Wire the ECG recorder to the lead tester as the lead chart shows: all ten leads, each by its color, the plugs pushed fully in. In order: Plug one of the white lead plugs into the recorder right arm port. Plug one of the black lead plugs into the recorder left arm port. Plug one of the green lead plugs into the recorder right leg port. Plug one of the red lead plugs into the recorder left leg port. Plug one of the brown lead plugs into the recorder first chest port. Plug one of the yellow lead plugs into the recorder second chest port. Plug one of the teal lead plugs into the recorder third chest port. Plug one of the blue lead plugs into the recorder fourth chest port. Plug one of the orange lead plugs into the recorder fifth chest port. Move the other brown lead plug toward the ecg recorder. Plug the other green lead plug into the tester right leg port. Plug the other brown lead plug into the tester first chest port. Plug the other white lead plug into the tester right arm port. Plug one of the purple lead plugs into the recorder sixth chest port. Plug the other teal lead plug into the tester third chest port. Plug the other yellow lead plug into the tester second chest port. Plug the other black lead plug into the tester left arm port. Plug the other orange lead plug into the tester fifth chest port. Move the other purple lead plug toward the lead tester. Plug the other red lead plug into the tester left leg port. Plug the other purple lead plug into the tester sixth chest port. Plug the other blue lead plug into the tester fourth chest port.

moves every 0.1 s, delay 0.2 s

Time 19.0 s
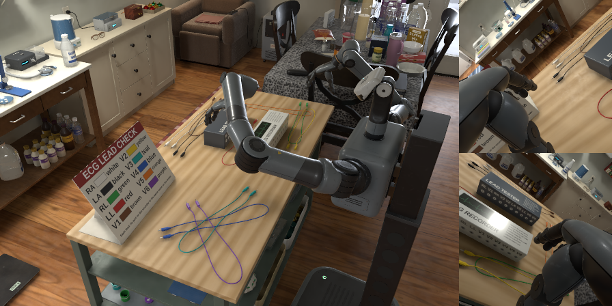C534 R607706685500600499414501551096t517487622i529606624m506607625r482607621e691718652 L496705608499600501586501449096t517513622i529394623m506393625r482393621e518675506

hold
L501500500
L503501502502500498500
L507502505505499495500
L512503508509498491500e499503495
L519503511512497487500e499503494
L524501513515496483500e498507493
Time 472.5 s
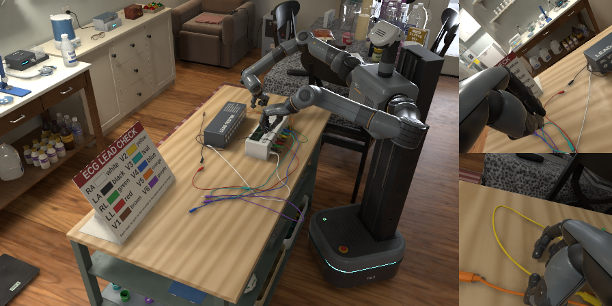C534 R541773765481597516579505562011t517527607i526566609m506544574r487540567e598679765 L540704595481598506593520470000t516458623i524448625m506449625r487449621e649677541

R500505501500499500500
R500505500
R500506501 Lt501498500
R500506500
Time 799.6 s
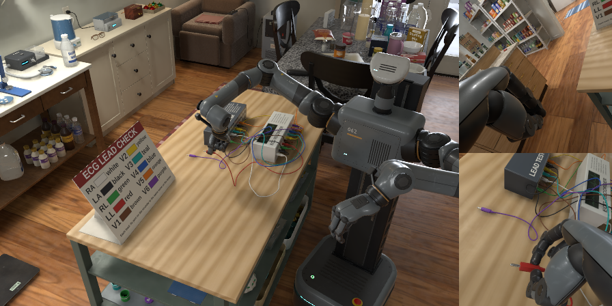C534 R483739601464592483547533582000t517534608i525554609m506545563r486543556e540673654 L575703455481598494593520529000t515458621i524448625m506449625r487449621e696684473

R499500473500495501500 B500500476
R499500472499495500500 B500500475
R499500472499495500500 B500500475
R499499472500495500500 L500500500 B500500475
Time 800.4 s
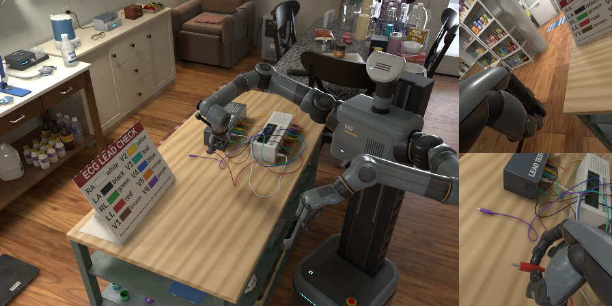C534 R483739602464592484547533582000t517534608i525554609m506545563r486543556e537678658 L555704468480598497597520514000t515458621i524448625m506449625r487449621e677684467

R499500473500495500500 B500500476
R499499473499495501500 L501499499 B500500477
R500500473500495501500 L502500499 B500500478
R500500473500495500500 L502500499 B500500478
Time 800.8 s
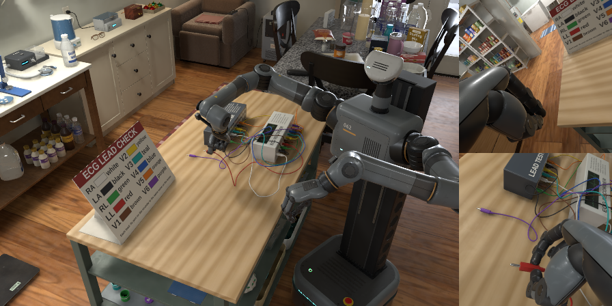C534 R483739602464592484547533582000t517534608i525554609m506545563r486543556e537679658 L546704475480598498598520507000t515458621i524448625m506449625r487449621e667684465

R499500474500496500500 L501500499500499500500 B500500479
R499500476500496500500 B500500479
R500500476500496500500 L501500499 B500500480
R500500476499496500500 L502500499 B500500481
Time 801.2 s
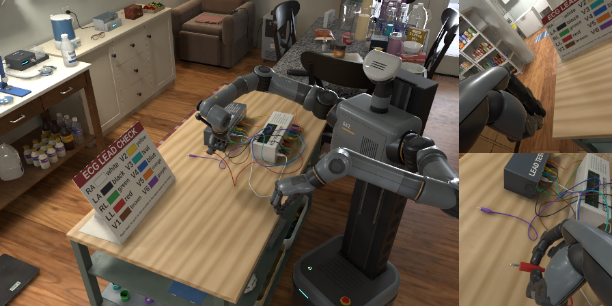C534 R483739601464592484547533582000t517534608i525554609m506545563r486543556e537681658 L539704481480598499598520502000t515458621i524448625m506449625r487449621e659684464

R500499477499496500500 L502499499 B500500482
R500499478500496500500 L502499498 B500500483
R499500479500496501500 L502500498 B500500484
R499500480500496501500 L502500498500499500500 B500500485
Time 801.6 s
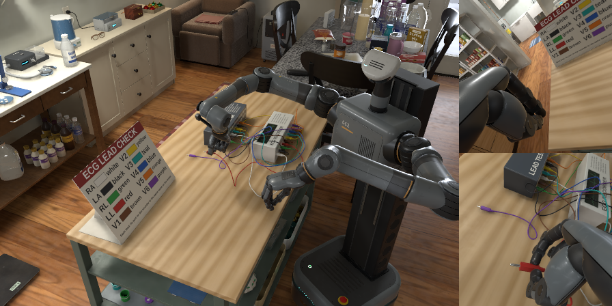C534 R484739600464592483547533582000t517534608i525554609m506545563r486543556e537682658 L533703488480598500598520496000t515458621i524448625m506449625r487449621e652684464

R500500482500497500500 B500500485
R500500483500497500500 L501500499 B500500487
R500500484500497500500 L502500498 B500500488
R500499485500497500500 L503500497 B500500490
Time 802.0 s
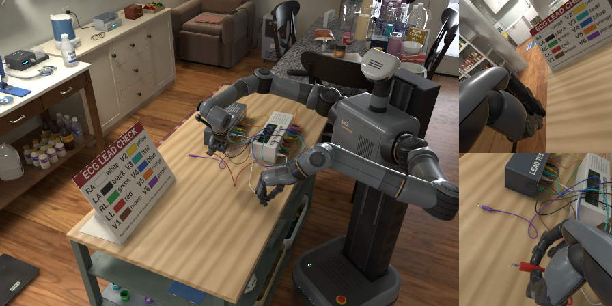C534 R483739600464592483546533582000t517534608i525554609m506545563r486543556e537683657 L529703493480598501598520492000t515458621i524448625m506449625r487449621e647684464

R500499486 L503500497500499500500 B500500490
R500500487500498500500 L502499498 B500500492
R500500489500498500500 L502499498 B500500493
R500500491500498500500 L502500498 B500500495
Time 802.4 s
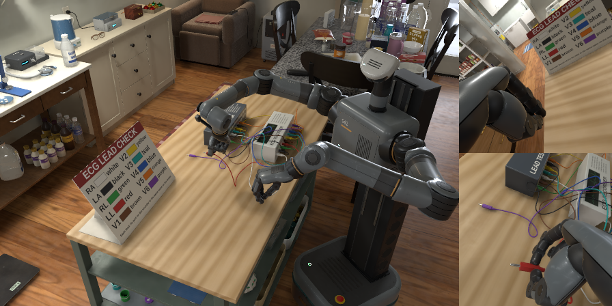C534 R483739598464592483546533583000t517534608i525554609m506545563r486543556e537684655 L527704495480598502597520490000t515458621i524448625m506449625r487449621e644684464

R500500492 L502500498500499500500 B500500496
R500499494499499501500 L502500497 B500500497
R500499495 L502500497
R500500496500499500500 L502500498
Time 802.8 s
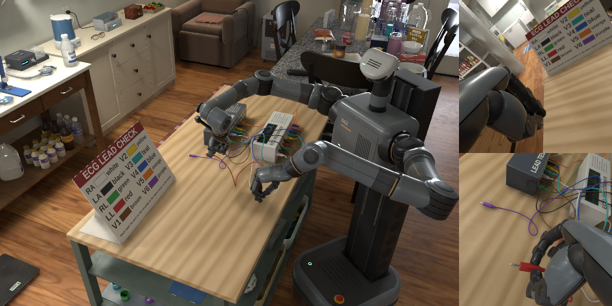C534 R483739597464592483545533583000t517534608i525554609m506545563r486543556e537684654 L526703496480598502597520489000t515458621i524448625m506449625r487449621e643684464

R500500497 L502500498500499500500
R500500497 L502500498
hold
hold
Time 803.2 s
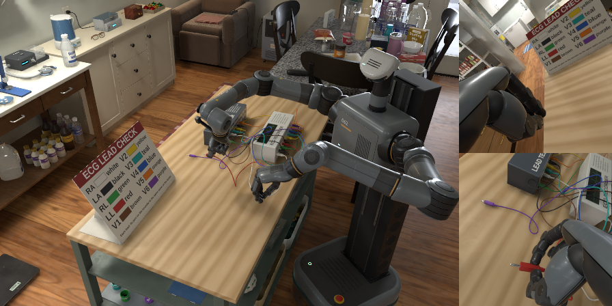C534 R483739595464592482544533583000t517534608i525554609m506545563r486543556e537684653 L526704495480598502597520490000t515458621i524448625m506449625r487449621e643684464

hold
Lt500501500 B500500498
B500500490
B500500478
B500500465
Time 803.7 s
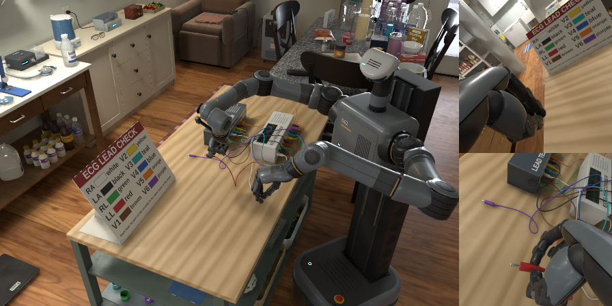C534 R483739595464592482544533583000t517534608i525554609m506545563r486543556e537684653 L526704496480598502597520490000t515458621i524448625m506449625r487449621e643684464

R500500503 L499500503t501500500 B500500454
B500500444
R500500502 B500500436
L500499501 B500500431
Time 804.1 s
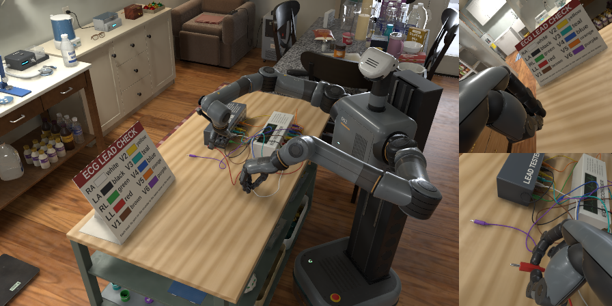C534 R485739614462592487553533578000t517534608i525554609m506545563r486543556e543684663 L516704510480598504596520479000t515459621i524448625m506449625r487449621e631684465

L500499501 B500500426
Lt500499500 B500500423
B500500422
B500500423
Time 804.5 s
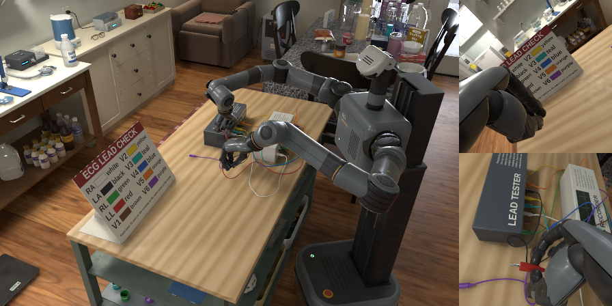C534 R493739649460592495569533565000t517534608i525554609m506545563r486543556e559684684 L501704541482598508589520459000t515459621i524448625m506449625r487449621e605684472

B500500426
B500500431
B500500437
B500500446
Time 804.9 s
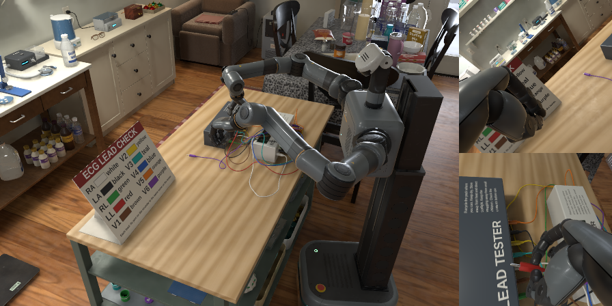C534 R509739683460592504581534547000t517534608i525554609m506545563r486543556e582684702 L493704576484598512578520440000t515458621i524448625m506449625r487449621e578684485

B500500456
L500500498 B500500467
R499499498 Li500502499 B500500479
B500500491
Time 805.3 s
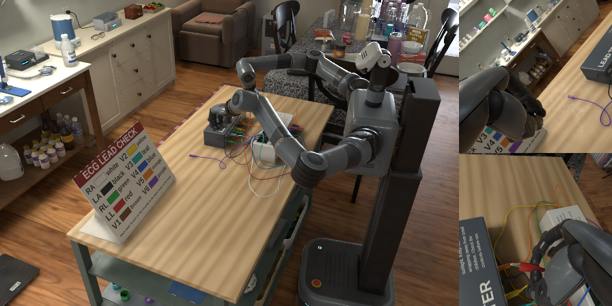C534 R525739704461592510588534534000t517534608i525554609m506545563r486543556e602684712 L492703600486598514567520429000t515458621i524448625m506449625r487449621e561684499

R499500498 L500500498t501499500
hold
hold
hold
